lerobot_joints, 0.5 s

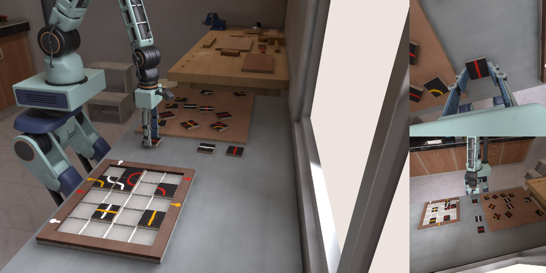R joints 2 30 -12 131 17 21 -25, 378 -81 31, -1 0 -100, -6 -100 0, 54. Torso joints 355. Base. Camera 761 -1087 573, -17 88 -45, 98 19 2
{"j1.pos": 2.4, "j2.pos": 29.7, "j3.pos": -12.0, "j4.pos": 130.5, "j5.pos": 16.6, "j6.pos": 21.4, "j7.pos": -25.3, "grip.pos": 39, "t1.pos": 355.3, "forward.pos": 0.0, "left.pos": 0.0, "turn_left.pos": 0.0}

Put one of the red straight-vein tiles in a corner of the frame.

{"j1.pos": 5.6, "j2.pos": 26.9, "j3.pos": -15.8, "j4.pos": 121.6, "j5.pos": 13.2, "j6.pos": 33.4, "j7.pos": -28.9, "grip.pos": 34, "t1.pos": 355.0, "forward.pos": -0.1, "left.pos": -0.1, "turn_left.pos": 0.0}
